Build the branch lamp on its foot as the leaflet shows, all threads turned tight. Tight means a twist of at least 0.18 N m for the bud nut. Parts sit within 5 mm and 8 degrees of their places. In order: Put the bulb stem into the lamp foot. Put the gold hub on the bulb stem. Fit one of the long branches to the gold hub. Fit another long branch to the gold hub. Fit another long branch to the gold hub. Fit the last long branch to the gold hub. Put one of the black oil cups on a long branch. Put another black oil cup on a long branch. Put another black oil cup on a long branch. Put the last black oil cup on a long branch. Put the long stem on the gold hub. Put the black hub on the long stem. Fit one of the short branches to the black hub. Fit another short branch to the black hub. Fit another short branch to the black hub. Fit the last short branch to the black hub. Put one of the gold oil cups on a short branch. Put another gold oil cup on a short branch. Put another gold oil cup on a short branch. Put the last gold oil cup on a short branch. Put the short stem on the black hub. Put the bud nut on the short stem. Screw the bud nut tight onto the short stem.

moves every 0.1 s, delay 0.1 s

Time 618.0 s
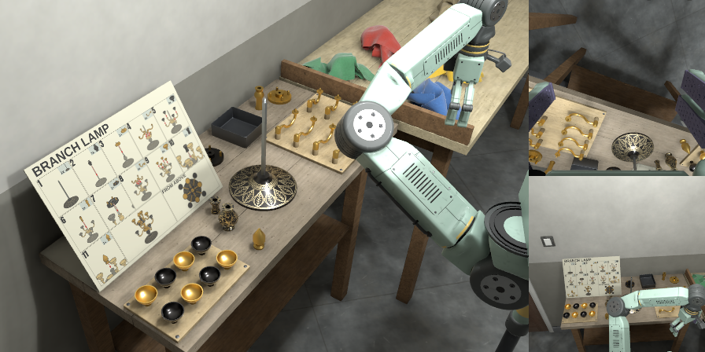C541 R609683521500600500477500403120e548661468

hold
R500497500
R500490500e500491500
R500482500e500482500
R500478500e500477500
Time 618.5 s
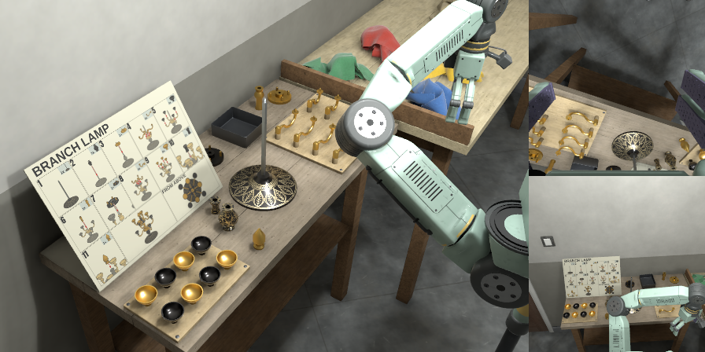C541 R609680521500600500477500403120e548660468

R500480500e499478500
R500486500e499484500
R500493500
hold
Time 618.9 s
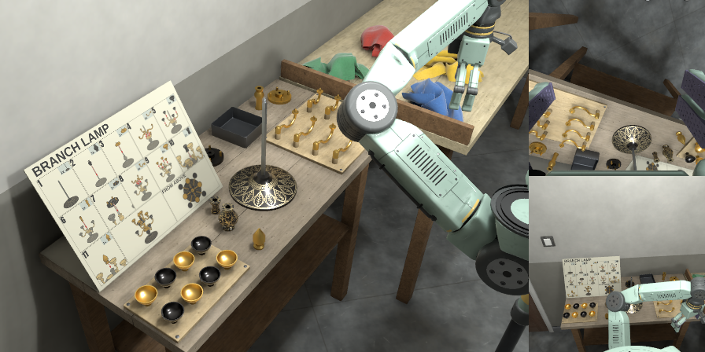C541 R609673521500600500477500403120e548651468

hold
hold
hold
hold
B502496500
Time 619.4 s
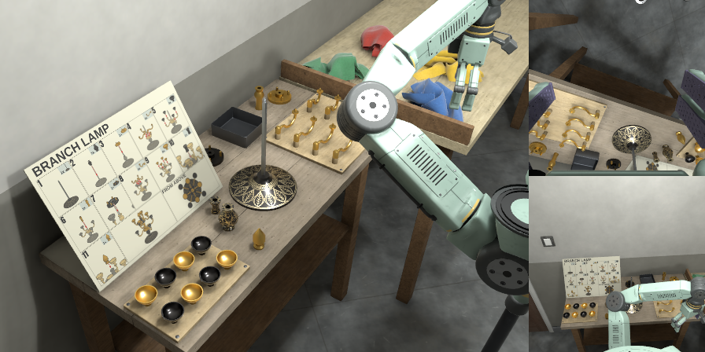C541 R609673521500600500477500403120e548651468

B504490500
B507483500
B510477500
B512472500
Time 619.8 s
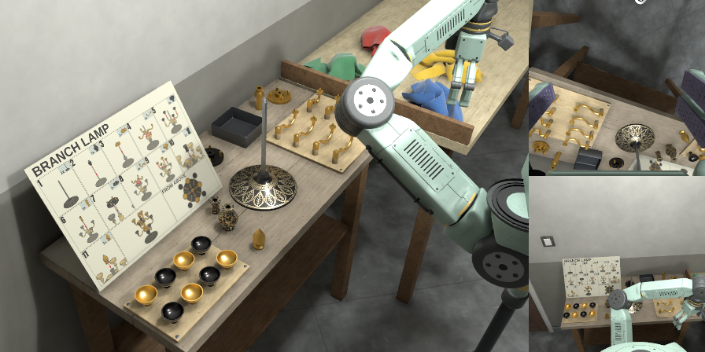C541 R608673528500600500477500403120e547651474

B514467500
B516464499
B518460499
B519458500
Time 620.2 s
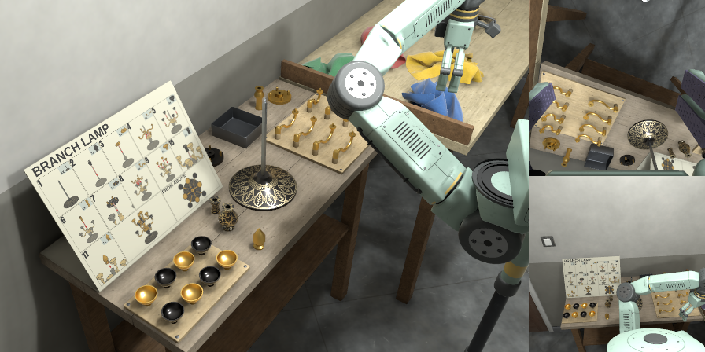C541 R606673542500600500477500403120e545651486

B518458500
B518458500
B517460500
B517462500
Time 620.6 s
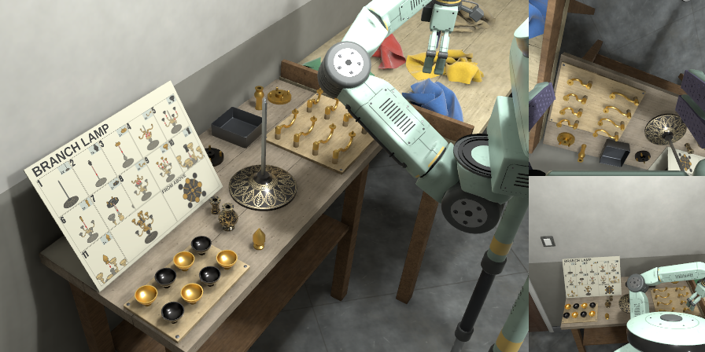C541 R602673561500600500477500403120e541651505

B515466499
B513469499
B511475500
B508480500
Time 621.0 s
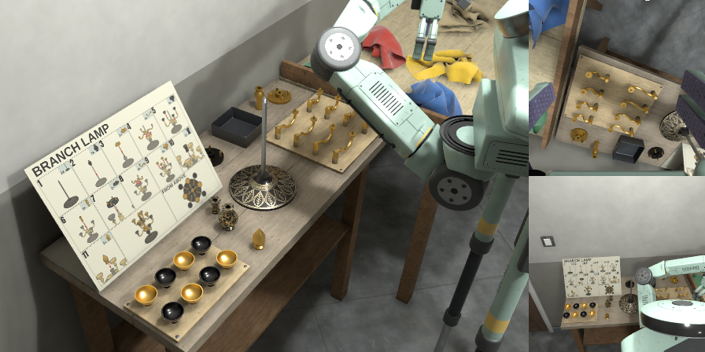C541 R599673578500600500477500403120e538651524

B505487500
B503493500
hold
hold
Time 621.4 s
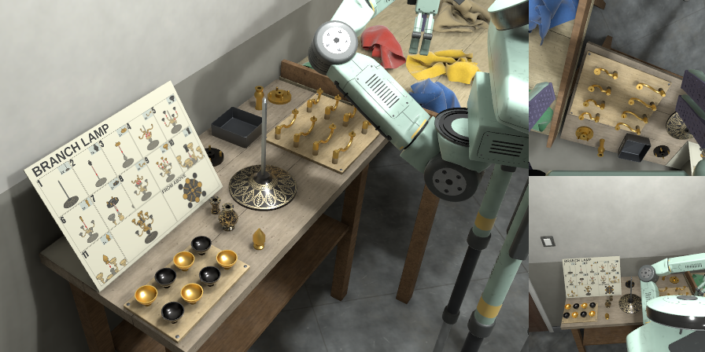C541 R599673582500600500477500403120e537651528

hold
hold
hold
hold
R494503495500498502500
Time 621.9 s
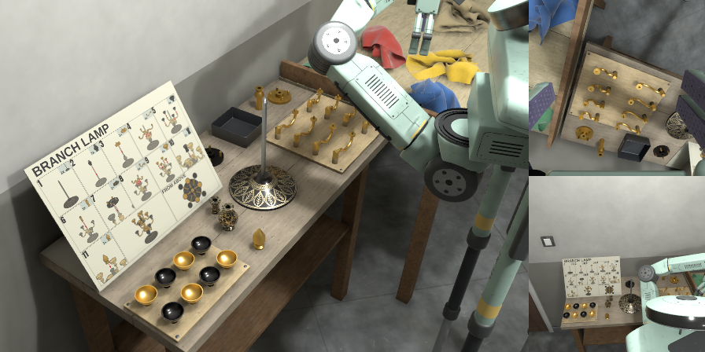C541 R599673581500600500477500403120e537651528

R487507489501497503500
R477511481501495505500
R468515475501493506500
R461518469501492507500
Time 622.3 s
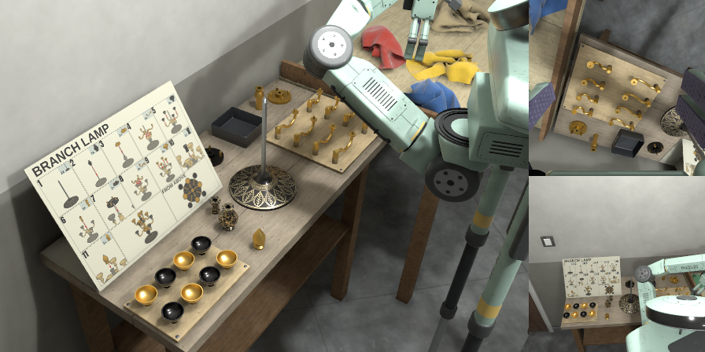C541 R593676577496600501481500402120e534652522

R455521465501492508486e477507451
R453522462500492509500e481501442
R454522462499492508476e488496437
R454522462499492508500e490502439
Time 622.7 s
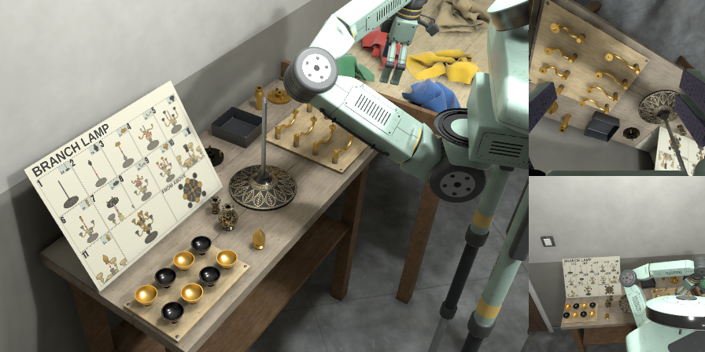C541 R575684563484599502493501400115e524654502

R452522462499492508477e497500435
R453522463499492508500e500504439
R453522462499492508484e503506440
R454522462499492508500e508506442
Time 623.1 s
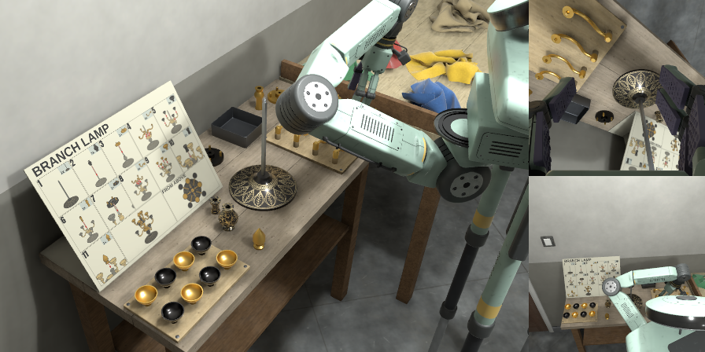C541 R555694547473596499504500400084e521655475

R453522462499492508484e516500441
R453522462499492508500e516507447
R454522462498492508500e513514454
R453524462498492508500e516513457
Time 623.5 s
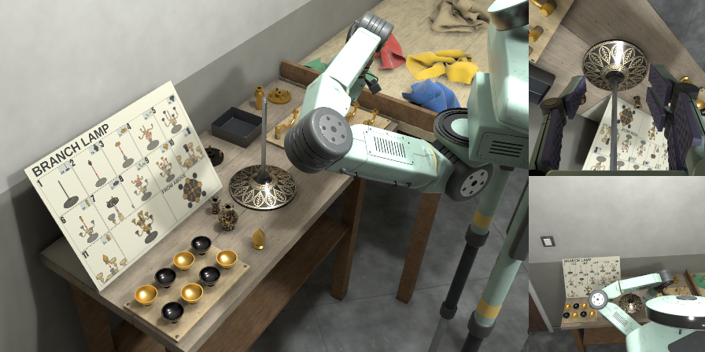C541 R533705529462592494517500401065e527660446

R453524463498492508500e523501460
R454523464498492508500e522501466
R454524464497492509500
R457524466497492508500
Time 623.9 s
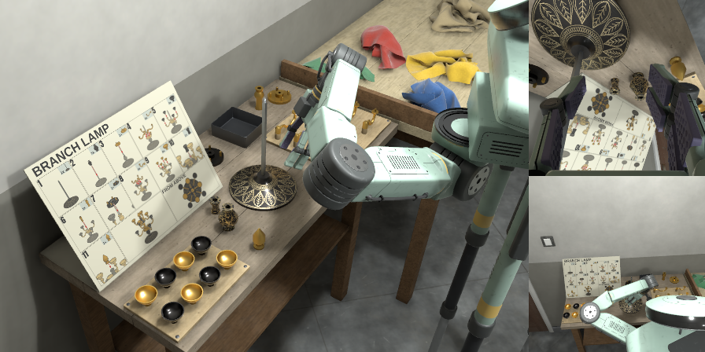C541 R515714515454588487527500404065e534661434

R462522471498493508500
R469519477498494507500
R474517481498494506500
R481514488498495505500
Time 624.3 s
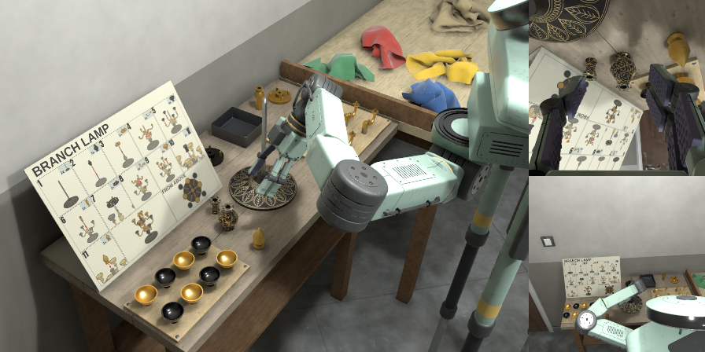C541 R499723502447582479537500407065e538665426

R488511493498496504500
R494506497
hold
hold
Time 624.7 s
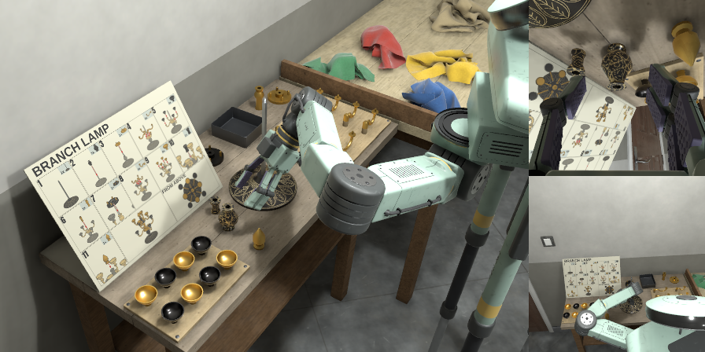C541 R493728498444579473542499409065e538666426

hold
R495506499
R490513496501500500500
R486519493
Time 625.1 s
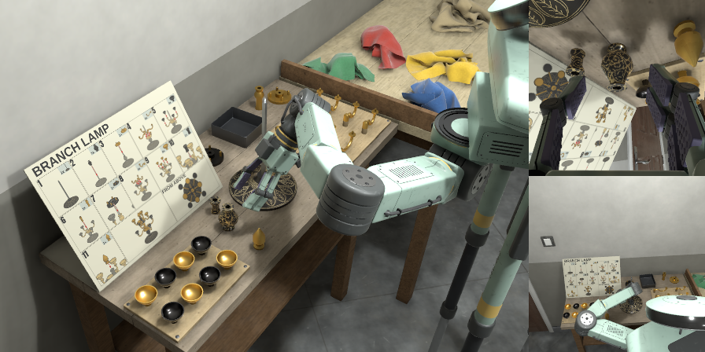C541 R491730498444579474542500409065e537668425

R485521492
R485522492e499515495
R485521493
R487518494
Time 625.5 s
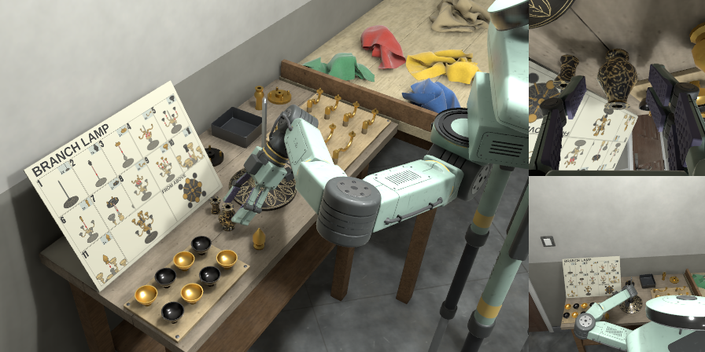C541 R486738495444579474542500409065e537672424

R491512496
R495507497
R499502499
hold
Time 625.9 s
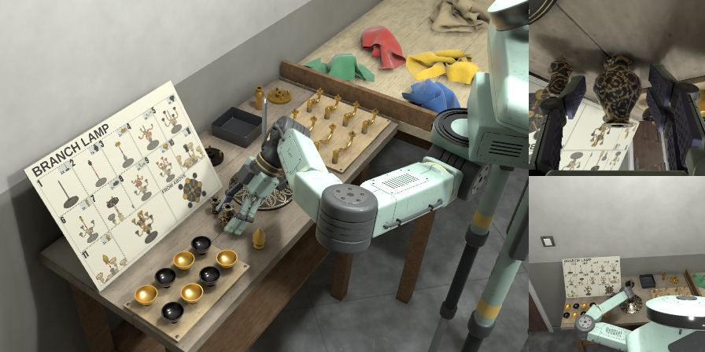C541 R482743493444579474542500409065e537675423

R500499500500500501466
R500500500
R500500500500500500500
hold
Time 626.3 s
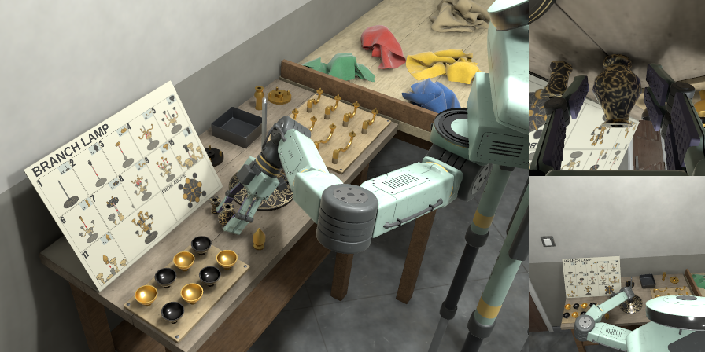C541 R482743493444579474542501409053e537675423

hold
hold
hold
hold
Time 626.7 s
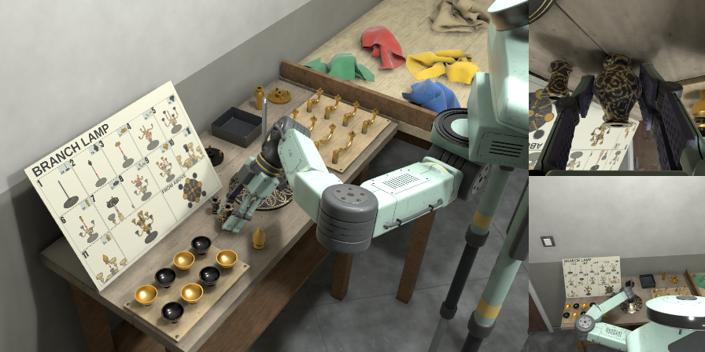C541 R482743493444579474542500409046e537675423

hold
hold
R500491500
R501480501
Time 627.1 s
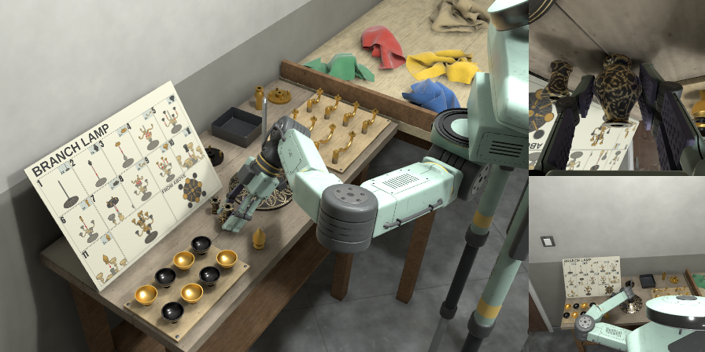C541 R482743493444579474542500409046e537675423

R502464503500502500500
R505451508500504500500e508479500
R508441515500505501500
R511436520500506501500
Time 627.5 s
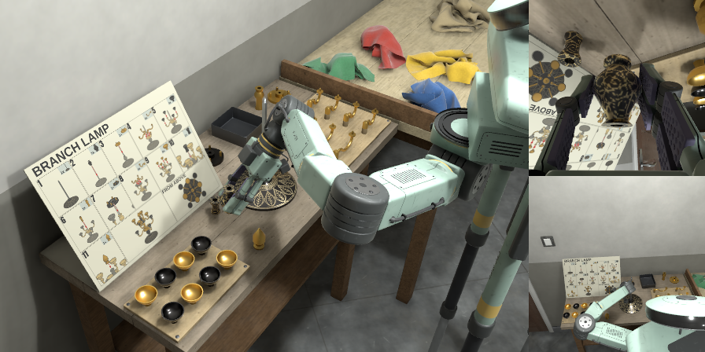C541 R484727496444579477539501408046e539669423

R514435525500506500500
R515435528500507500500
R516439530500507501500e499476518
R517440531500507501500
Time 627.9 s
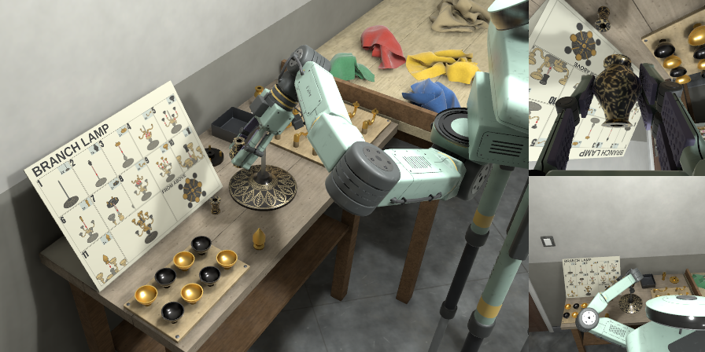C541 R490700506441579482530501405046e542656427

R517442532500507501500
R518443533500508501500
R517453531500508500500e497481524
R515463528500507500500e487496524
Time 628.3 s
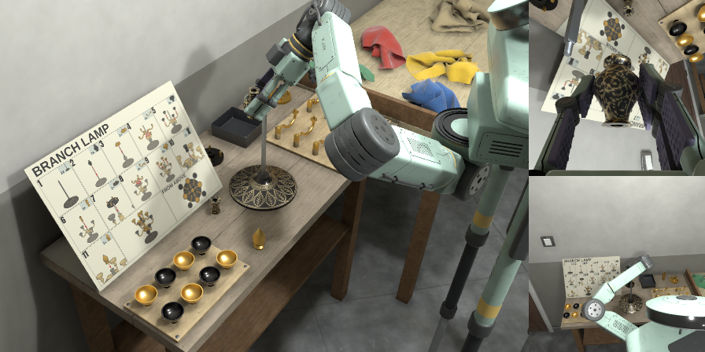C541 R497677519439579489519501402046e541646436

R512478523500506501500e485503520
R510491519500506501500
R507503512
R504510506500503500500
